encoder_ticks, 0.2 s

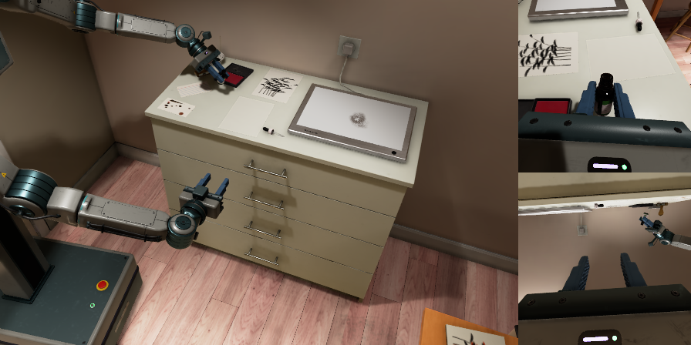R joints 36 -10 39 82 -72 -106, 701 83 968, 17 98 -8, -98 17 -3, 46. L joints 0 52 67 104 -40 111, 577 636 944, 76 -27 -59, -36 -93 -5, 24. Torso joints 915. Camera 968 -726 1865, -12 69 -71, 98 19 2
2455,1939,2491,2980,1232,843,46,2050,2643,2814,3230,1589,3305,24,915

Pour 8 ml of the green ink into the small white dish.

2455,1939,2491,2980,1232,843,46,2017,2594,2851,3403,1598,3136,0,915
